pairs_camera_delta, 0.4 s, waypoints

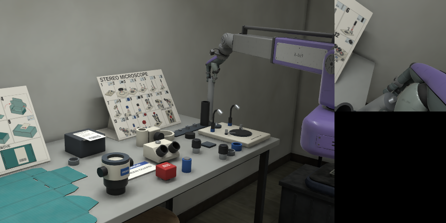R 222 -160 1884, -3 97 24, -47 -23 85, 24, tips 15 25 122, 24 64 123, 6 65 123, -8 29 71, -16 30 61. Base. Camera 530, 3 -97 -24

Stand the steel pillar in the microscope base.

position x=+13 y=-24 z=-27 rotation rx=+0.1 ry=+0.0 rz=+0.0 grip=-15 thumb thumb_x=+3 thumb_y=+30 thumb_z=-12 index index_x=-2 index_y=-17 index_z=-4 middle middle_x=-1 middle_y=-14 middle_z=-6 ring ring_x=+0 ring_y=-1 ring_z=-6 little little_x=+0 little_y=+1 little_z=-3 | base forward=+1 left=+0 turn_left=+0.0
